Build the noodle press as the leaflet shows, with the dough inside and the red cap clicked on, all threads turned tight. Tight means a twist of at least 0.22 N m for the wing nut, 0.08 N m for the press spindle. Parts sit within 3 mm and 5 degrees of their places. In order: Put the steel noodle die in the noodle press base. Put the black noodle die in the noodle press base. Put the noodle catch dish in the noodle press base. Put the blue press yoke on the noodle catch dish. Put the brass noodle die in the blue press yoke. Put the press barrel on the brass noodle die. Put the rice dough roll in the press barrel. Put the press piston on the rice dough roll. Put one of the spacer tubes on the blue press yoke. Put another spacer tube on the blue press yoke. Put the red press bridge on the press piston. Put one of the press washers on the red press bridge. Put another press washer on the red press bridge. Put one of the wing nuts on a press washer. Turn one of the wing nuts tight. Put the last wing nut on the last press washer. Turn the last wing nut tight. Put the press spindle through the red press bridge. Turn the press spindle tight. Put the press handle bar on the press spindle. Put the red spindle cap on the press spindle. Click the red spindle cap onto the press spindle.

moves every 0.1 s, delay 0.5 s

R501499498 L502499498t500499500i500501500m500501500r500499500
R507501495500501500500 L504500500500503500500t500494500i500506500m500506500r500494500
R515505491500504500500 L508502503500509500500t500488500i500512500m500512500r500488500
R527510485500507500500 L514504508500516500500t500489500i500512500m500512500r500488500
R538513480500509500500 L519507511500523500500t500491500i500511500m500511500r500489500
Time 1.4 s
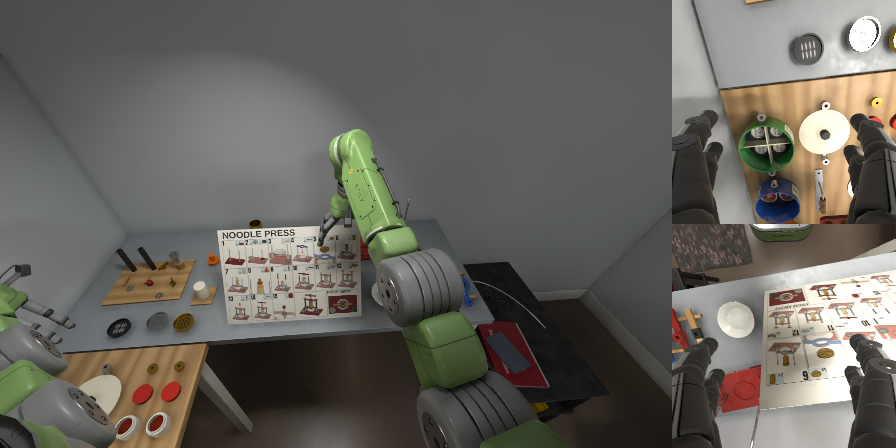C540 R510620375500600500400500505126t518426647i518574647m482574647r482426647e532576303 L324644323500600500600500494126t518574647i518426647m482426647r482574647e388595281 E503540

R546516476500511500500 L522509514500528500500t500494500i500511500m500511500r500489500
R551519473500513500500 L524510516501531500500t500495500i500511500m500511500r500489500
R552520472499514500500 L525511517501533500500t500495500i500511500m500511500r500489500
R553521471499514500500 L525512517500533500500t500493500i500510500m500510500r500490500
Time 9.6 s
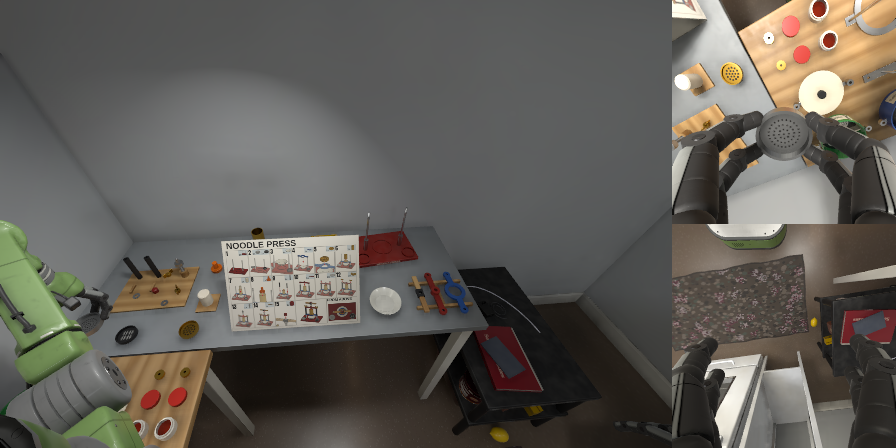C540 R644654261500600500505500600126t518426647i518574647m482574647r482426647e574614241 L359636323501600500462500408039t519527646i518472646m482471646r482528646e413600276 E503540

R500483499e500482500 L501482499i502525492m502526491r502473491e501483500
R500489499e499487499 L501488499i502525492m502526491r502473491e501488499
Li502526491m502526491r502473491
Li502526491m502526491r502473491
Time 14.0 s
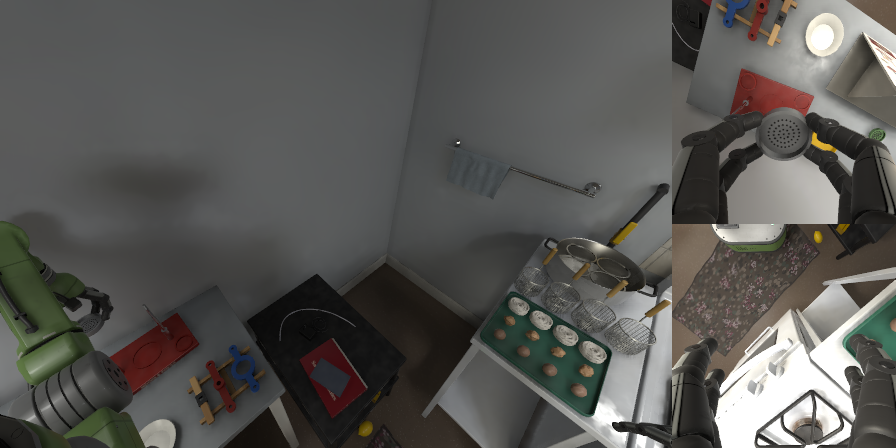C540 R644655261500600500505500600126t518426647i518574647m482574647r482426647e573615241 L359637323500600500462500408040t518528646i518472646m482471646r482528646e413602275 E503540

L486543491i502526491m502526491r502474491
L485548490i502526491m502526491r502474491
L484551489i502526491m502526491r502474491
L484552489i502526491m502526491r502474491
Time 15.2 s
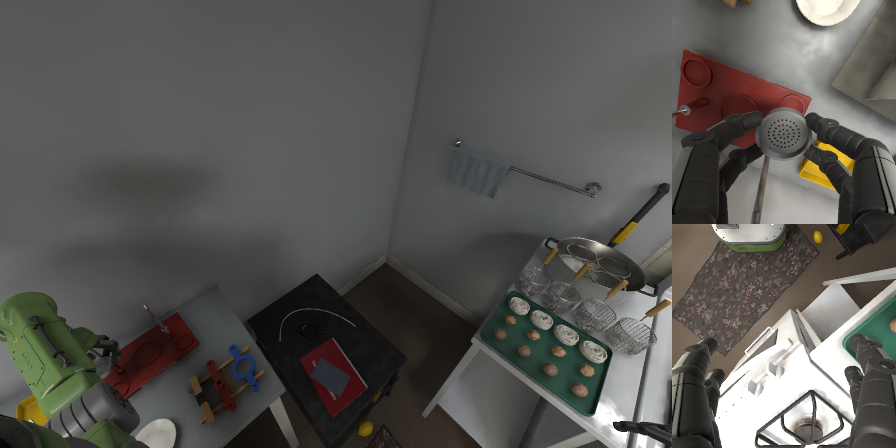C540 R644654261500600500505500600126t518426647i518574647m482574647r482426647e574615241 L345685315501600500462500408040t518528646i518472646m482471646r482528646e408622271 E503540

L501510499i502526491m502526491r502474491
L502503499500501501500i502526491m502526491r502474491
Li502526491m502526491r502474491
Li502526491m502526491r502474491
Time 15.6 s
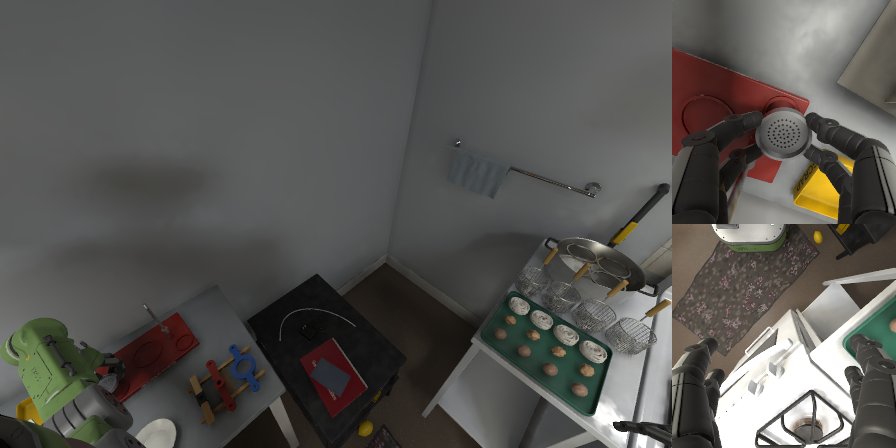C540 R644654261500600500505500600126t518426647i518574647m482574647r482426647e574615241 L341702312501600500462500408040t518528646i518472646m482471646r482528646e404623272 E503540

Li502526491m502526491r502474491
L502502500i502526491m502526491r502474491
L504505502i502526491m502526491r502474491
L504505502i502526491m502527491r502474491
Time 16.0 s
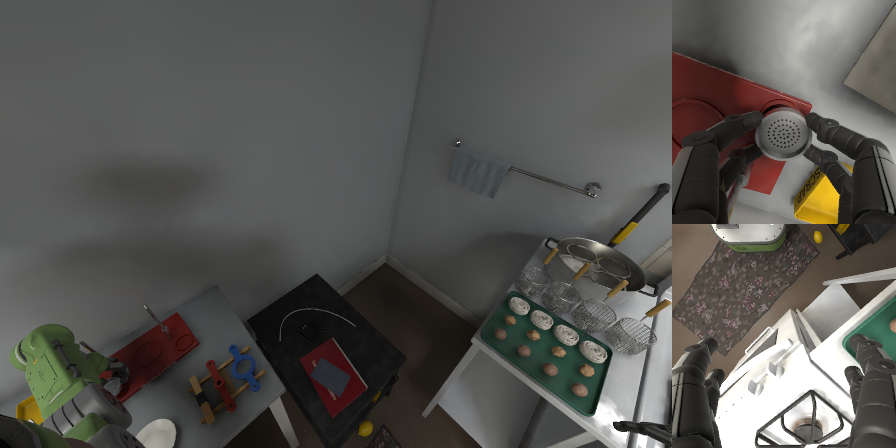C540 R644654261500600500505500600126t518426647i518574647m482574647r482426647e574615241 L341705312500600500461500408040t518528646i518472646m482471646r482528646e404623272 E503540

Li502526491m502527491r502474491
Li502526491m502526491r502474491
Li502526491m502526491r502474491
Li502526491m502526491r502474491
L500500499i502526491m502527491r502474491
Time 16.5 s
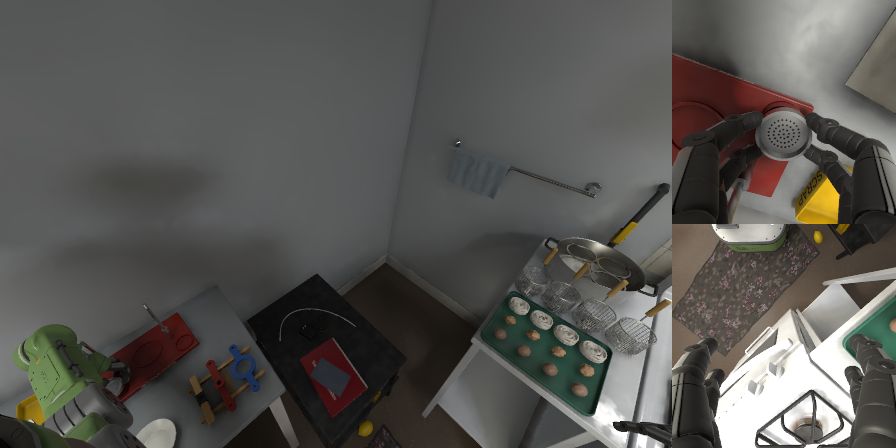C540 R644654261500600500505500600126t518426647i518574647m482574647r482426647e574615241 L342707313500600500461500408040t518528646i518472646m482471646r482528646e404624272 E503540

L500502500i502526491m502527491r502474491
L501504500i502526491m502526491r502474491
L501505500i502526491m502526491r502474491
L501504499i502526491m502526491r502474491
L501501499i502526491m502527491r502474491
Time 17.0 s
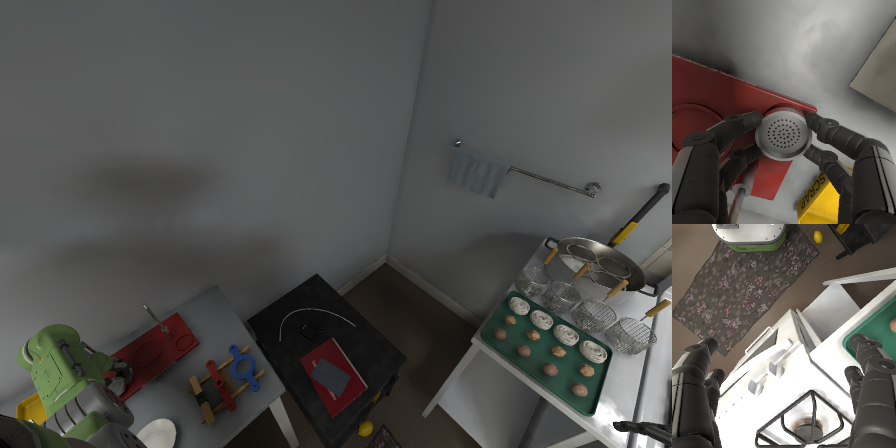C540 R644654261500600500505500600126t518426647i518574647m482574647r482426647e574615241 L342707313500600500461500408040t518528646i518472646m482471646r482528646e404624272 E503540

Li502526491m502527491r502474491
Li502526491m502526491r502474491
Li502526491m502526491r502474491
L500499499t499487497i502518495m502519495r502481495
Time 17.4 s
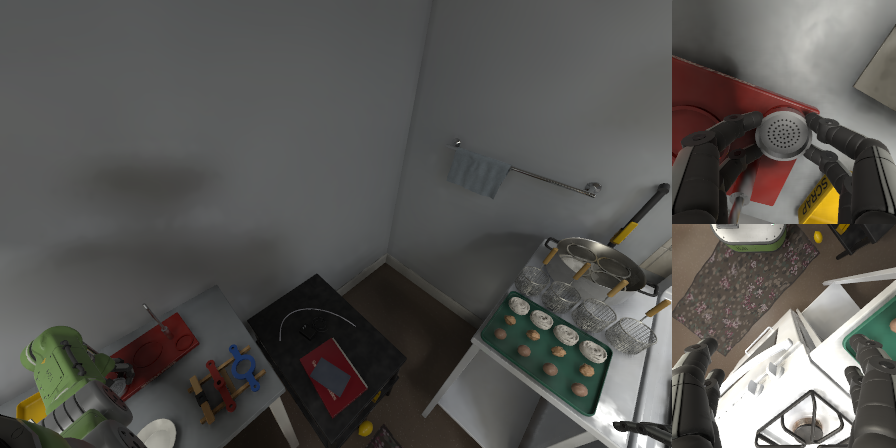C540 R644654261500600500505500600126t518426647i518574647m482574647r482426647e574615241 L342710313500600500461500408040t518528646i518472646m482471646r482528646e403623273 E503540

Lt500496499i501506499m501506499r501494499
L500498499t500501500i500499500m500499500r500501500
Lt500501500i500499500m500499500r500501500
Lt500502500i500498500m500499500r500501500
Lt500502500i500498500m500499500r500502500
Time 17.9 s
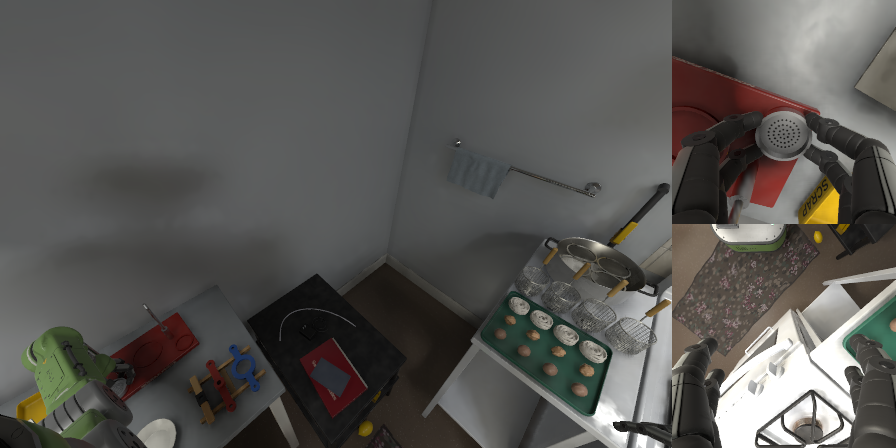C540 R644654261500600500505500600126t518426647i518574647m482574647r482426647e574615241 L342710313500600500461500408040t518528646i518472646m482471646r482528646e403623273 E503540

L501497499t500506500i500494500m500495500r500506500
L501488499t500512500i500488500m500488500r500512500
L501478499
L501464498
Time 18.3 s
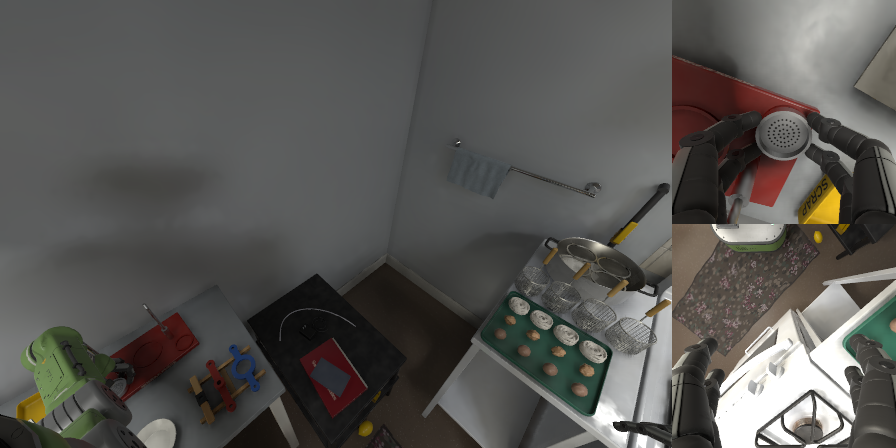C540 R644654261500600500505500600126t518426647i518574647m482574647r482426647e574615241 L342710313500600500461500408045t519530646i518470647m482469647r482531647e403623273 E503540

L501453497
L500444495m500499500
L500440494500501499500
L499438493500502499500
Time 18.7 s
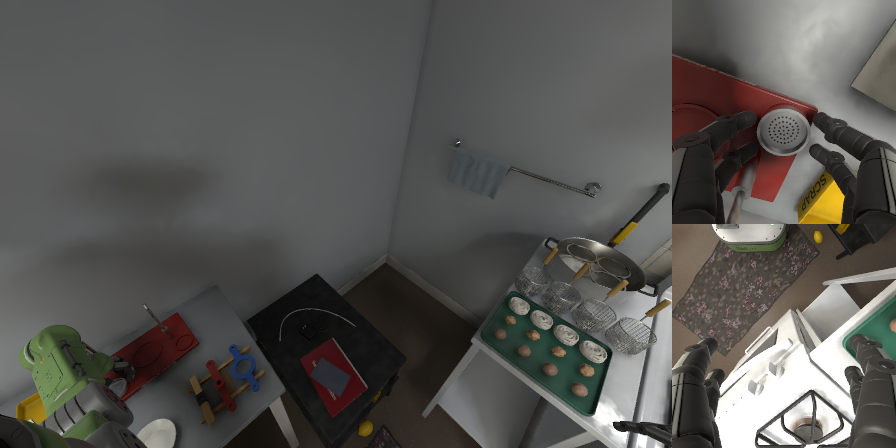C540 R644654261500600500505500600126t518426647i518574647m482574647r482426647e574615241 L342705313500600500461500408065t519541647i518460647m482460647r482540647e405624272 E503540

L499438493
L499438493499501499500
L499438492499501499500
L499441492500501499500
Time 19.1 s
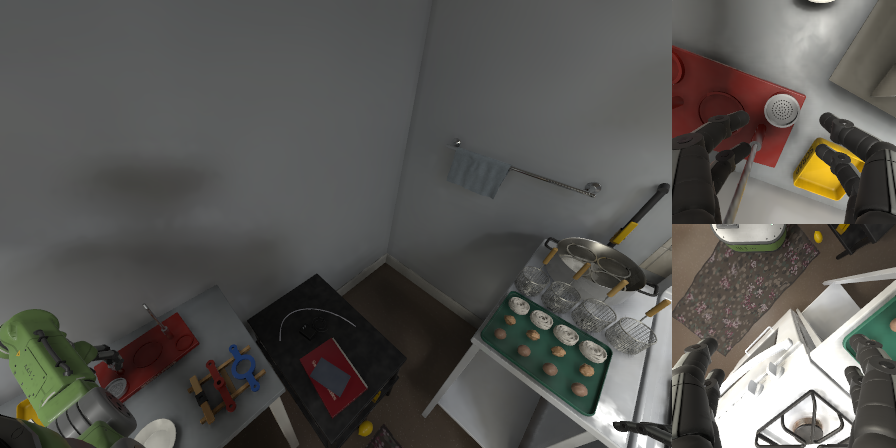C540 R644654261500600500505500600126t518426647i518574647m482574647r482426647e573615241 L342683312499600500460500408069t519543646i518457647m482457647r482543647e407621270 E503540

L500448492500501499500
L500458494
L500470495e497475500
Re500499500 L500485497e499484499
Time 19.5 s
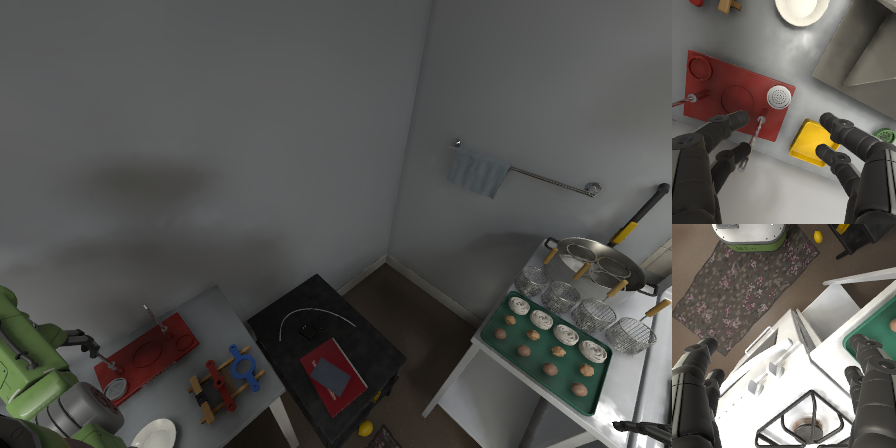C540 R644654261500600500505500600126t518426647i518574647m482574647r482426647e574615241 L342658310499600500458500409069t519543646i518457647m482457647r482543647e406612270 E503540

L500495498500501500500
hold
L500499499500500500500
hold
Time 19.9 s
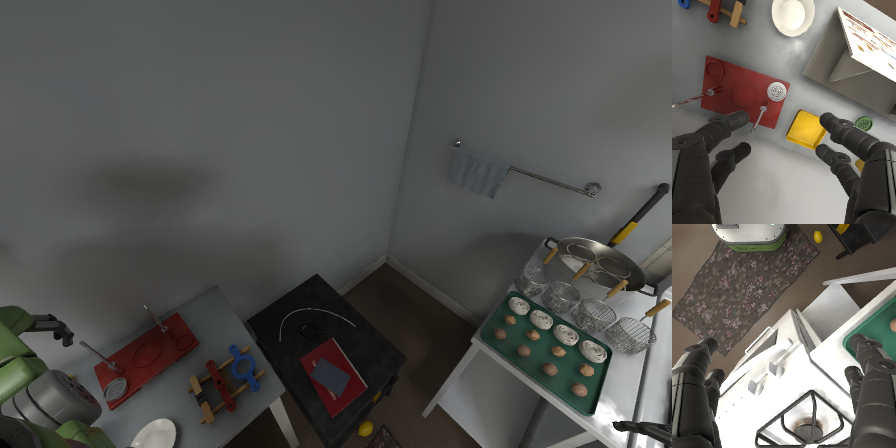C540 R644655261500600500505500600126t518426647i518574647m482574647r482426647e573615241 L341641307500600500457500410069t519543646i518457647m482457647r482543647e405601269 E503540

hold
hold
L501499499 B499504504
B498511510
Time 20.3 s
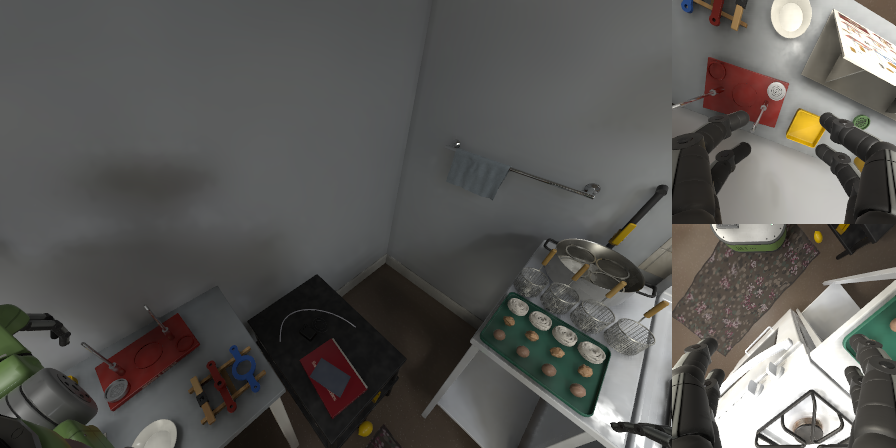C540 R644656261500600500505500600126t518426647i518574647m482574647r482426647e574616241 L341641307500600500457500410069t519543646i518457647m482457647r482543647e405600269 E503540

B496520518
B494528525
B492535532
B491541538
B489547543
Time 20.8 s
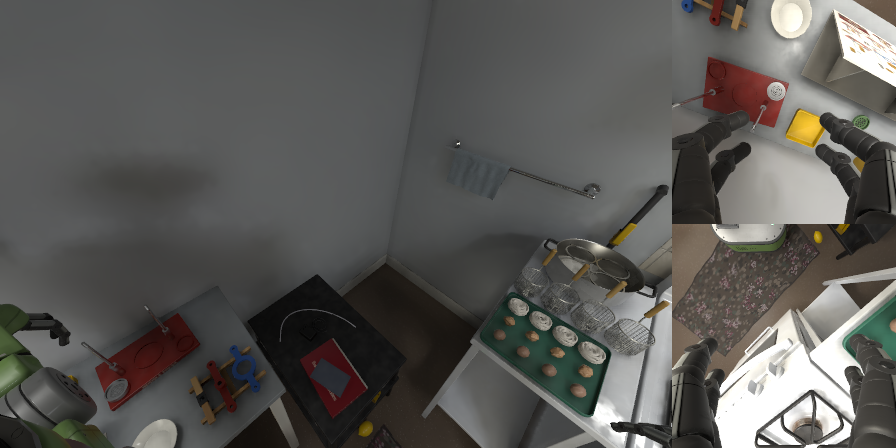C540 R644656261500600500505500600126t518426647i518574647m482574647r482426647e571616241 L341640307500600500457500410069t519543646i518457647m482457647r482543647e402600268 E503540

B488552548
B486556551
B486559555
B485561557
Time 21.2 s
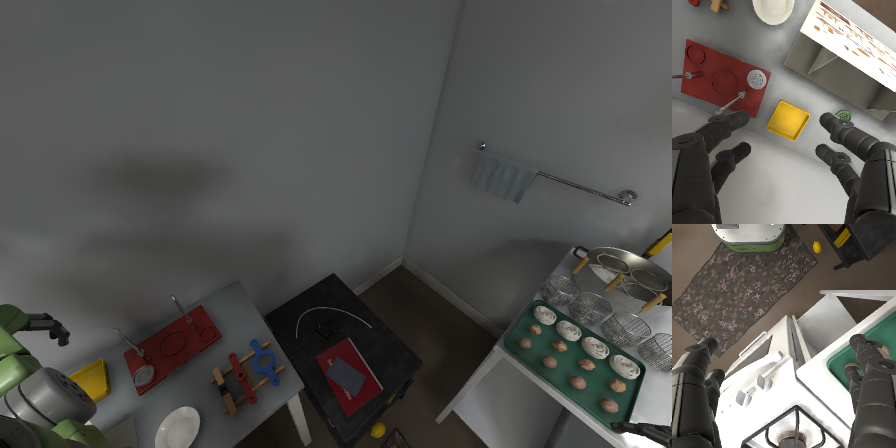C540 R643656261500600500505500600126t518426647i518574647m482574647r482426647e569616241 L341640307500600500457500410069t519543646i518457647m482457647r482543647e400600267 E503540

B484562559
B484562558
B484563558
B485561556
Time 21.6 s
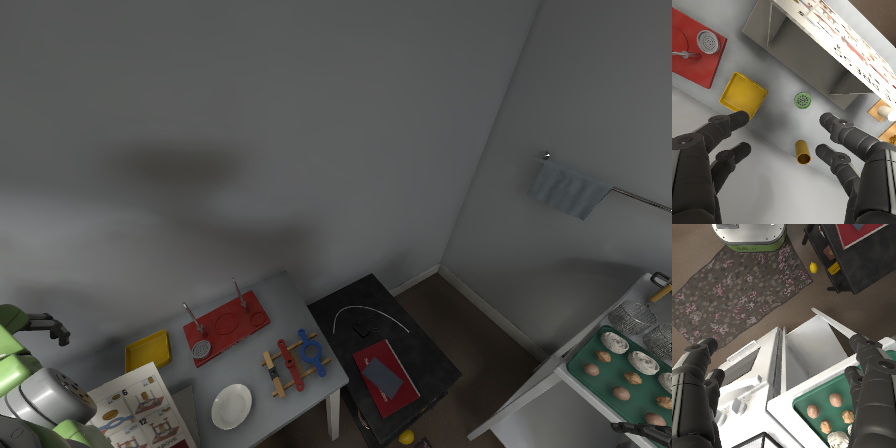C540 R644656261500600500505500600126t518426647i518574647m482574647r482426647e569616241 L341641307500600500457500410069t519543646i518457647m482457647r482543647e400600266 E503540

B486558553
B487554550
B488549546
B490543541
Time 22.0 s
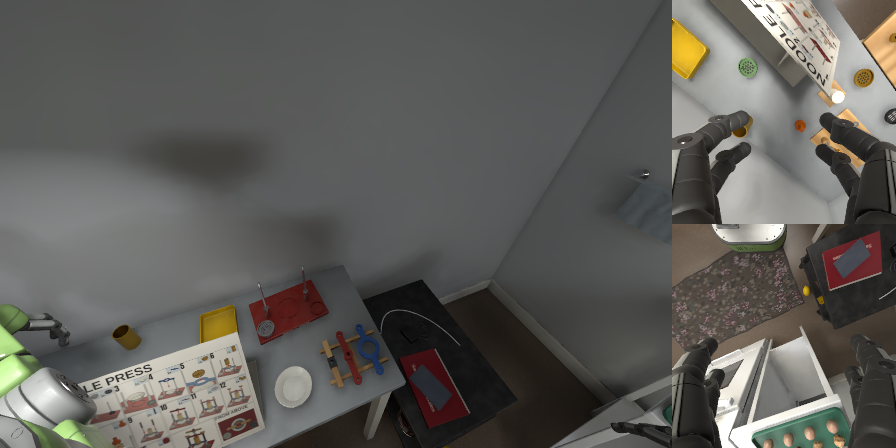C540 R644656261500600500505500600126t518426647i518574647m482574647r482426647e570616241 L341641307500600500457500410069t519543646i518457647m482457647r482543647e401600266 E503540

B492537535
B493532529
B495525522
B497517515
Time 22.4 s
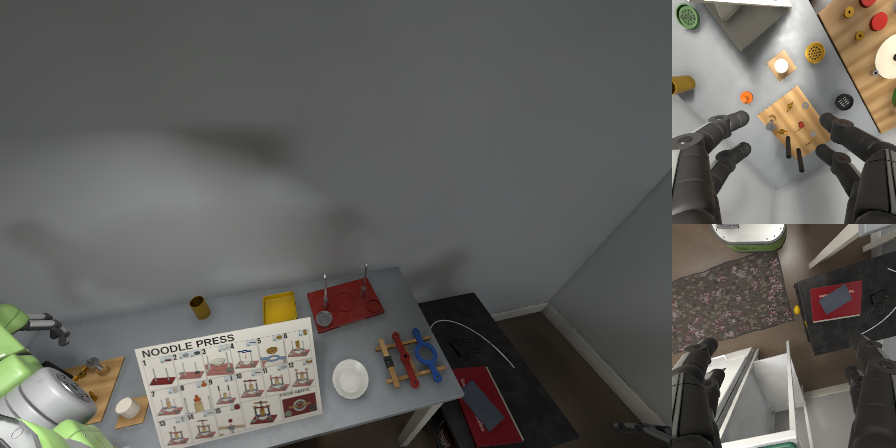C540 R645655261501600500505500600126t518426647i518574647m482574647r482426647e572616241 L342641307500600500457500410069t519543646i518457647m482457647r482543647e403600267 E503540

B498508508
hold
hold
hold
